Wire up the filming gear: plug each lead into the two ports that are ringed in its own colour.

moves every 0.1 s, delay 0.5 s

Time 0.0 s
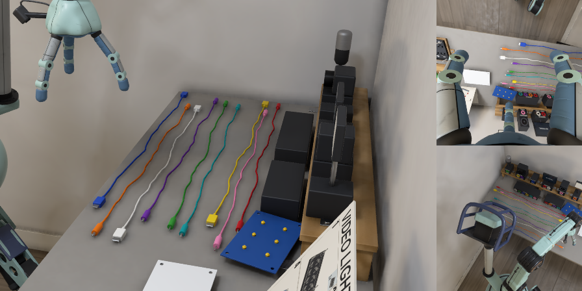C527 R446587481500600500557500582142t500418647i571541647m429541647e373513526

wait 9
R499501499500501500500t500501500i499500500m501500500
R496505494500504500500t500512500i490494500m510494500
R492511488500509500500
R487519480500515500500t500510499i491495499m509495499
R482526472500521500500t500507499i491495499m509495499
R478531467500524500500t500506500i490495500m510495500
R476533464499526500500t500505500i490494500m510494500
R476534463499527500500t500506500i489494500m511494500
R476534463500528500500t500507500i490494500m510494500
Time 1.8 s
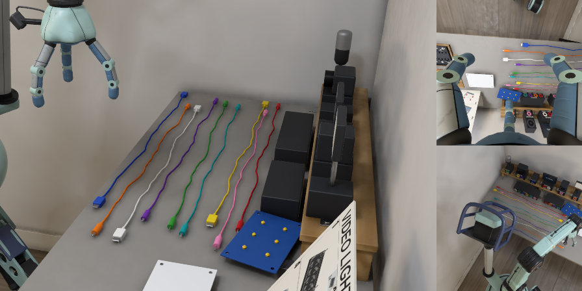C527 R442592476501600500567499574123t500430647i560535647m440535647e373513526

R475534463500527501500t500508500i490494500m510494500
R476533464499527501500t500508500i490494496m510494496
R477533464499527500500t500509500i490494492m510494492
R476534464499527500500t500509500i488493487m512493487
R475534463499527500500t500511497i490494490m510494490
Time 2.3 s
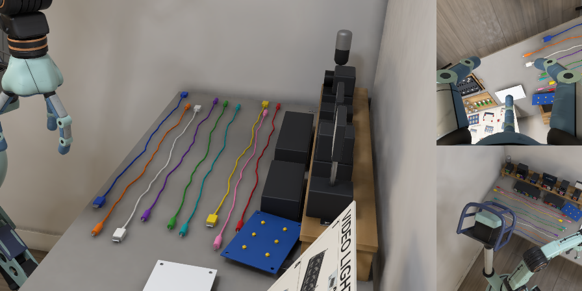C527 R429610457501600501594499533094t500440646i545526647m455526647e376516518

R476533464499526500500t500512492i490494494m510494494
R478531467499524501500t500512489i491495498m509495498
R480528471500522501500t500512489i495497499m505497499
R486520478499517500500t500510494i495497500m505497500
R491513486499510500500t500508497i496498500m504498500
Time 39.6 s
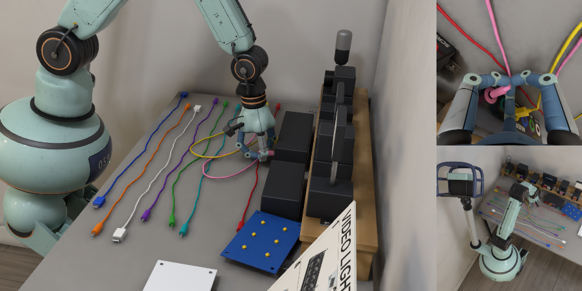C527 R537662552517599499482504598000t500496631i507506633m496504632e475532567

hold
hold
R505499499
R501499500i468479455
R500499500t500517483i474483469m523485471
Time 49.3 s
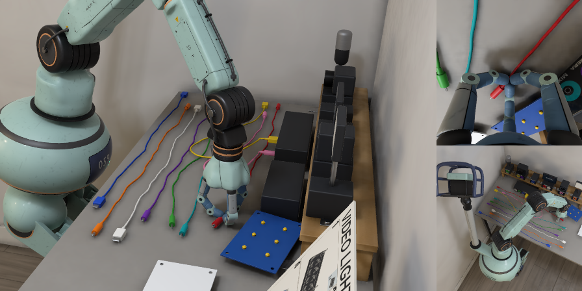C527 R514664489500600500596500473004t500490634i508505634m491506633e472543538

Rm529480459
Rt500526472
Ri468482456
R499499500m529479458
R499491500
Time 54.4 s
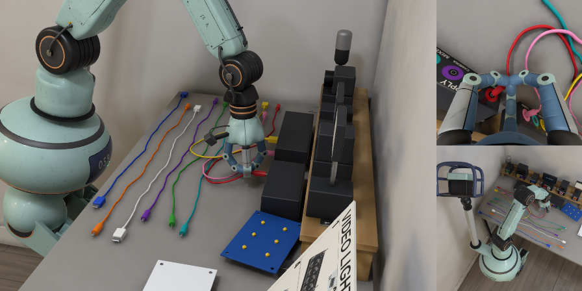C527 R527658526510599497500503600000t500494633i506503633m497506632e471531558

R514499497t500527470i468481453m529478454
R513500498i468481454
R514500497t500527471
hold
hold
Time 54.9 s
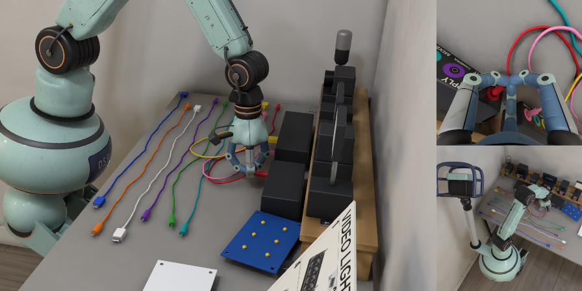C527 R529658526508600498499502600000t500495633i506504633m497507633e473533557

R507500499
R501500500t500526471i468481455m529479455
R498500501t500519480i474485468m523483469
R498500501t500501494i492495490m505494490
R498499500t500487500i508504499m489503499
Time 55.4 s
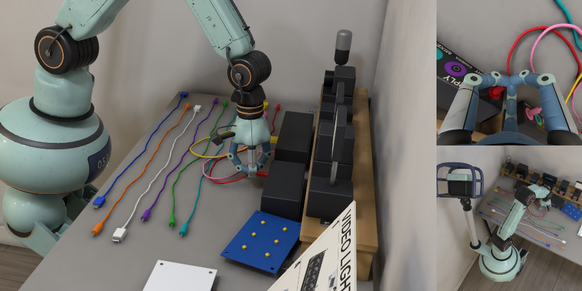C527 R529658526508600498499502600000t500495633i506504633m497507632e473533557

R498499500t500486501i511506500m486505501
Rt500487501i511508501m486504502
Rt500495501i506504502m493502502
Rt500500499i501501501
Rt500502500
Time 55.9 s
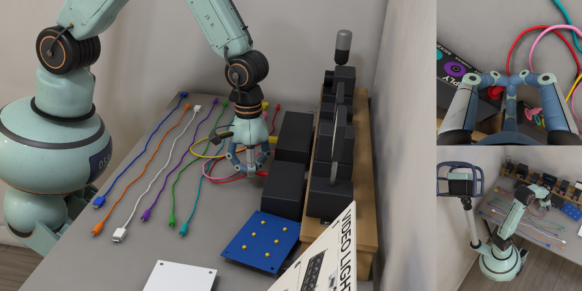C527 R528657526509600497499503600006t500488631i509505631m493507630e472532558

R499499501
R496491501
R493483501500501500500
R487478498500508500500
R483479494500516501500
R483484488500525501500
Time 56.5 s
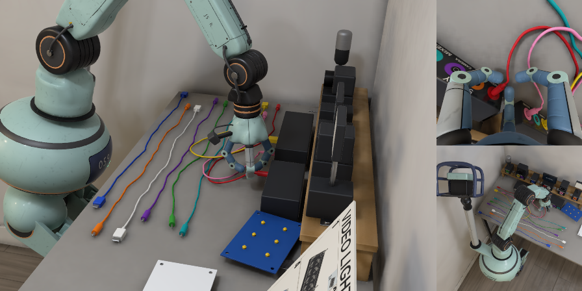C527 R528657526509600497499503600023t500481632i517510633m483510633e472532558

R486492484501532501500
R487496481501535501500
R488497480501536501500
R488497481501536501500
R488497482501536501500
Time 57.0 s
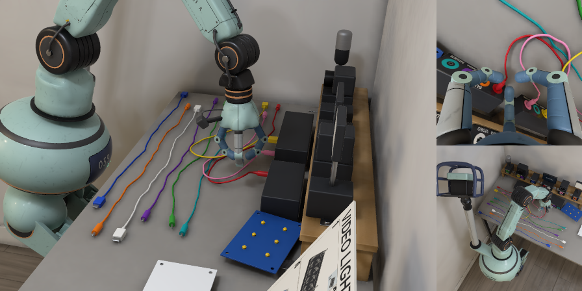C527 R520647523507600495527502596023t500481633i517510633m483510633e464525560

R488497481500536501500
R487498480501536501500
R487498481501536501500
R487498481501536500500
R488497481501536500500
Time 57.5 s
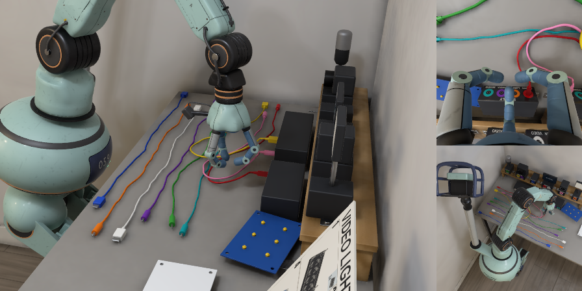C527 R513645513502600495581501558023t500481633i517510633m483510633e462525557

R488497481501536500500
R487497481500536500500
R487497481500536500500
R488498481501536499500
R488498481501536499500
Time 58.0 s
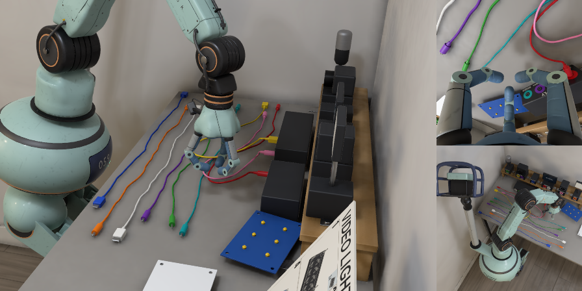C527 R506644503499600497600501494023t500481633i517510633m483510633e461526553

R487497481500536499500
R487497481500536499500
R488498482500534499500
R490498484500530500500
R492498488500522500500
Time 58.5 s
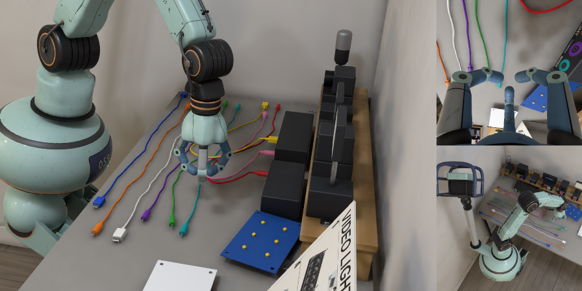C527 R500643493498600499578501438023t500481633i517510633m483510633e459527548

R495499493500514500500
R498500497500507500500
R499500499
hold
hold
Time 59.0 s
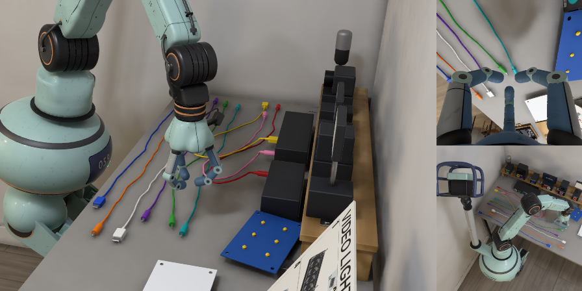C527 R494641484500600500529500404023t500481633i517510633m483510633e457528544

R500509500499498500500
R501519500499495499500
R501531500500491499500
R500539500500490500500
R500539500500492500500
R500533500500495500500t500505500i495497500m504497500
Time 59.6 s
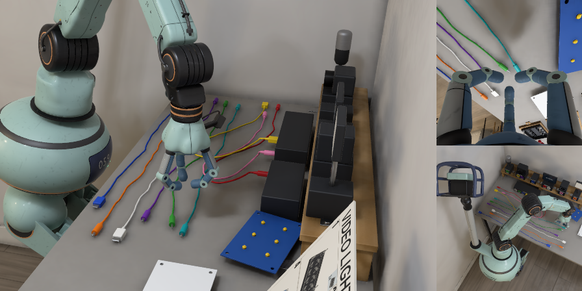C527 R493642484500600500526500403023t500481633i517510633m483510633e457529543

R500523500
R500513500i495497500m504497500
R500506500t500504500i495497500m505498500
Rt500504500i495497500m505498500
Rt500504500m505498500
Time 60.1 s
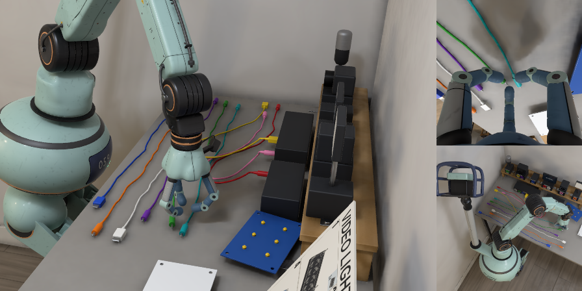C527 R493659484500600500539500408022t500481633i516510633m483510633e463536536

Rt500504500i495497500m505497500
Rt500505500m505497500
Ri497499499m501500499
R499502501500500500500t500502499i498499499m502500499
Rt500512491i484490486m517491486
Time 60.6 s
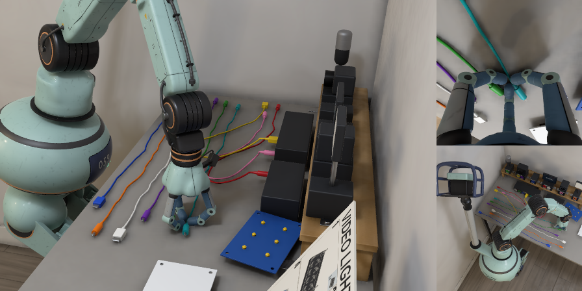C527 R494664483500600500540500408006t500489633i509505633m490506633e464538534

Rt500521480i473483469m528485469
Rt500527471i468480453m532483455
Ri468481455m532483457
hold
Rt500526472m531483459
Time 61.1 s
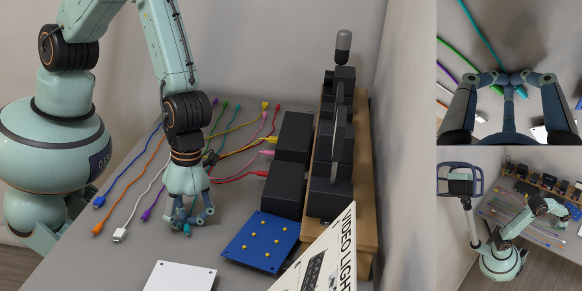C527 R493664484500600499540499408003t500492633i508505634m491504633e464538535

hold
hold
R501490500500499500500
R502479501500497500500
R507471508499489499500t500524475i470482461m529484464
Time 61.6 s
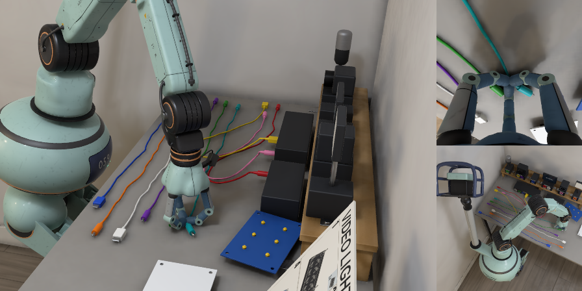C527 R493664484500600500540499408000t500493632i506504632m494503631e464538535

R514471515498480499500t500522479i473483467m527485470
R520479521498472499500t500519483i476485474m524487476
R523489524498467498500t500516486i479487479m520489481
R525496525498465498500t500516487m520489482
R525499525499465498500t500519483i476486474m523488476
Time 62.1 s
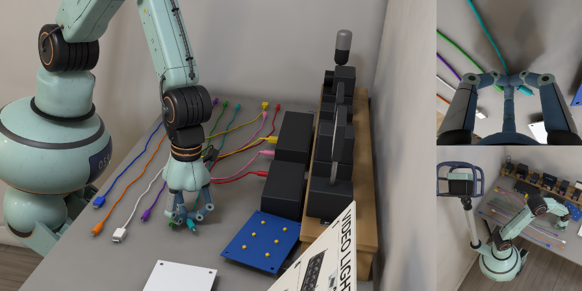C527 R495657485501600499547499412000t500493633i506504633m494503631e462534538

R526506523499467497500t500521480i474484469m526486471
R525512518500472497500t500523477i471483464m528485467
R519517511500483498500
R513517504500492499500t500521481i474484471m525486473
R506511501t500517485i478486477m522488479
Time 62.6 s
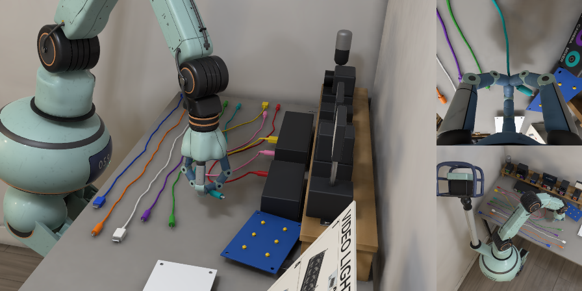C527 R506651496505600496585494448000t500493633i506504633m494503632e463530547

Rt500515487i481488481m519490483
Rt500515487
hold
hold
R503501495500500503500
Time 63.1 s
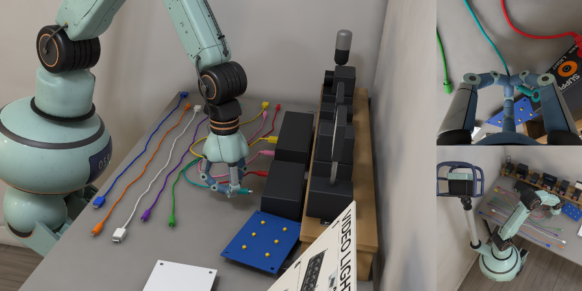C527 R516658502509600498598491481000t500493633i506504633m494503632e468534547

R506503490501501505500
R508504490501501504500
R507502493500500503500
R504501497
R502500499
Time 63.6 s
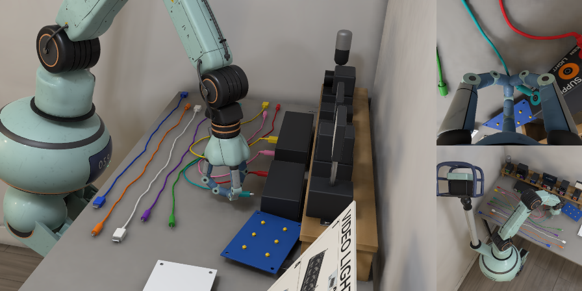C527 R517658502507600498598493481000t500493633i506504633m494503632e469535546

hold
hold
hold
R501500500
R502500500
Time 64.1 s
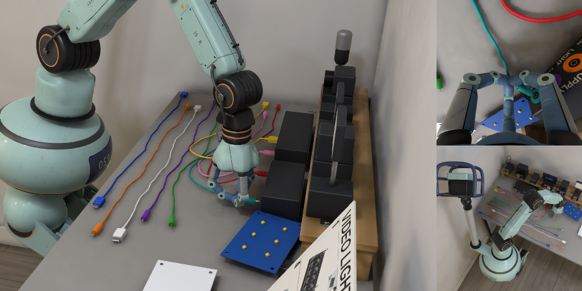C527 R519659498502600499598497480000t500493633i506504633m494503632e472539544

R503500500
R503500500
R502500500
R503499500
R505497499t500518484i477486476m522489478
R507495498500500499500t500520481i475485471m525487473
R509495497t500523478i472483466m527486468
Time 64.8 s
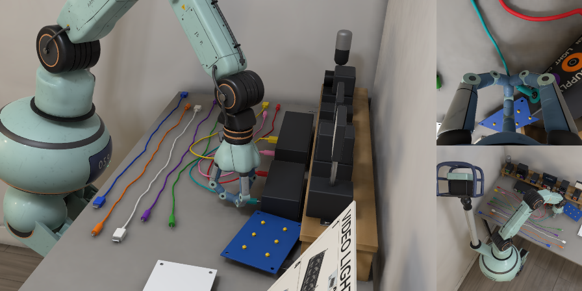C527 R520659498502600499598497480000t500493633i506504633m494502632e472539544

R511497497t500525475i470482461m530485464
R513498497t500527471i469482455m531484458
R514499497t500529469i468482452m532484455
R511499497
R510499497
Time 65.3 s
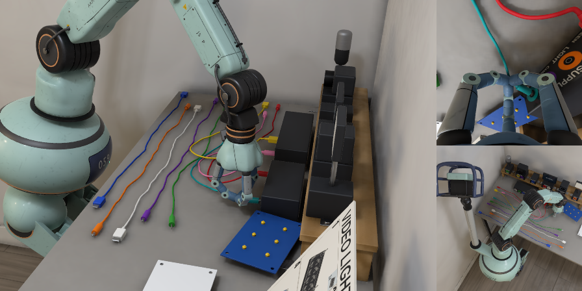C527 R522658498503600499598497480000t500492634i506503633m494502632e473539544

hold
Rm533486456
R509499497
R505499498
R500500499t500529469i469484453
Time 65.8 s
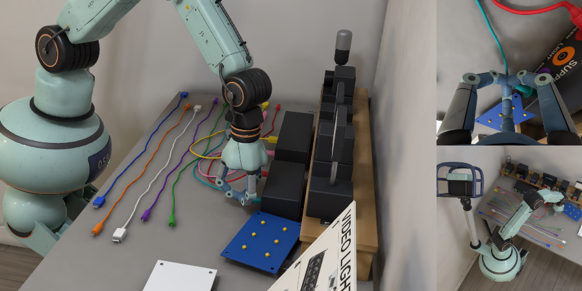C527 R524658498503600500598497480000t500492634i505501633m493499632e474540543

R499500499t500522478i475487467m526489470
R499499500t500504493i493497489m508499491
R499499500t500490499i509507498m492508500
R498499500t500488500i512508499m489510500
Rt500488501i512508501m488511502
R499499500t500495500i507504501m494505501
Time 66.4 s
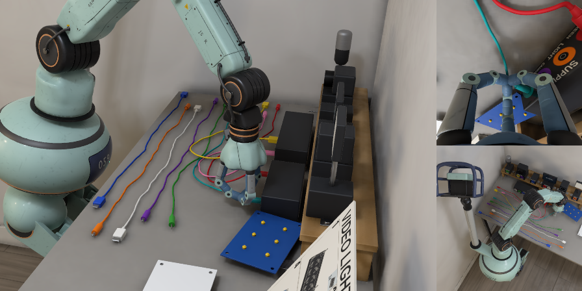C527 R523658498503600499598496480000t500492634i505502634m493500632e473539544

Rt500500499i501501501m498501501
Rt500501500
R500499500m501499500
R497492501m501499500
R493485501t500501500
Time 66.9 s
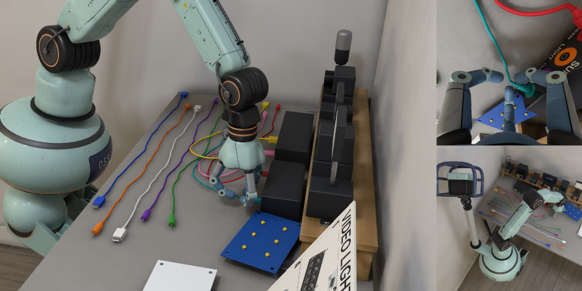C527 R522657498503600499598496480025t500479632i518510632m483511632e472539544

R483480501
R472478500500499500500
R459480498500498501500
R448485496501498502500
R443489494501498502500
R443491494501497502500
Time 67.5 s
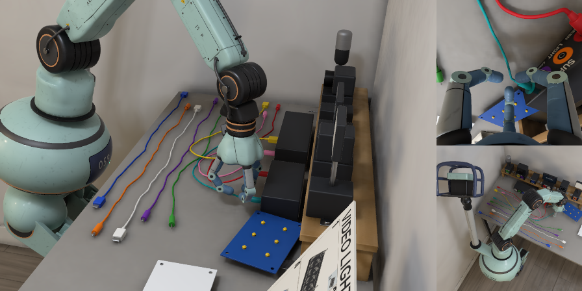C527 R520653498503600499598496480023t500481632i517510633m483510632e469534546

R447492494501497502500
R453493495500498502500
R465495496
R478497497500499501500
R490499499
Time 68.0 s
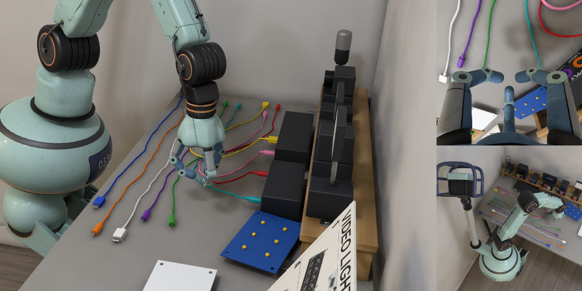C527 R495644497502600500599498484022t500481632i517510633m484510632e455524550

R497500500
hold
hold
R501509500500501501500
R501519500500503501500
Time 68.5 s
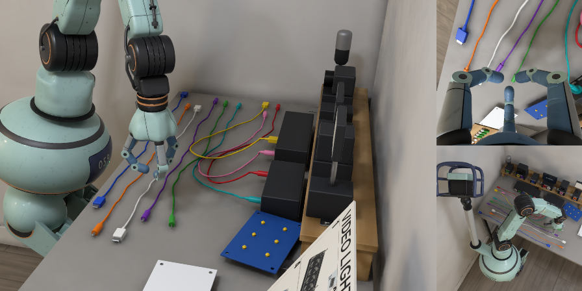C527 R476641495501600500599499487022t500481632i517510633m484510632e448520553

R501531499500505500500
R501539499500506500500
R501539500500505500500
R500533501500503500500t500504500i496497500m504498500
R500523500
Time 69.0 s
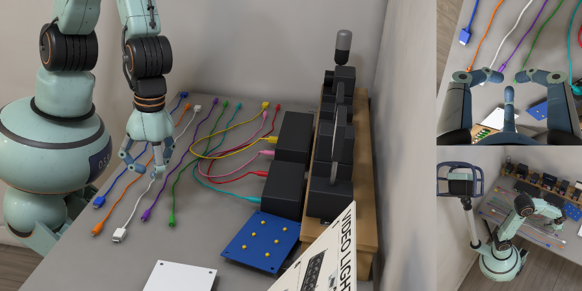C527 R475645495500600500599500485022t500481632i517510633m484510632e450521550

R500513500t500504500i495497500m504498500
R500506500t500504500i495497500m504497500
Rt500504500i495497500m504497500
Rt500504500i496498500m504498500
Rt500504500i496498500m504498500
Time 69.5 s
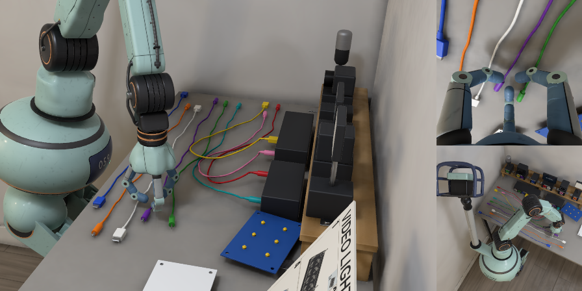C527 R476662495499600501598501478018t500483632i515509633m485509633e456529540

Rt500504500i496498500m504498500
Rt500505500i496497500m504497500
Rt500500499i499500500m504497500
Rt500500499m505496499
Rm505496499
